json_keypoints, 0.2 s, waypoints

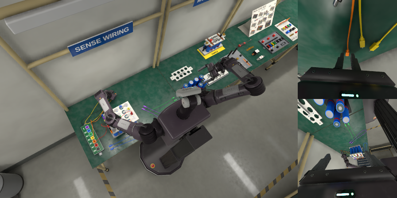R 268 -419 368, 23 63 -74, -94 34 0, 110. L 645 209 27, 25 -50 -83, 90 44 0, 21. Base. Camera -113 419 1560, 32 -28 -91, -53 -84 7
{"right": {"points": [240.2, -494.8, 456.9, 328.9, -441.4, 368.0, 206.7, -397.2, 367.5]}, "left": {"points": [615.0, 268.8, 126.0, 663.3, 217.7, 26.6, 626.6, 199.5, 26.6]}, "base": [0.0, 0.0, 0.000]}

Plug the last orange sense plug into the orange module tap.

{"right": {"points": [239.8, -494.8, 457.0, 328.6, -441.4, 368.1, 206.3, -397.2, 367.6]}, "left": {"points": [614.9, 269.5, 117.7, 654.0, 213.9, 18.3, 636.1, 205.0, 18.2]}, "base": [0.0, 0.1, 0.000]}
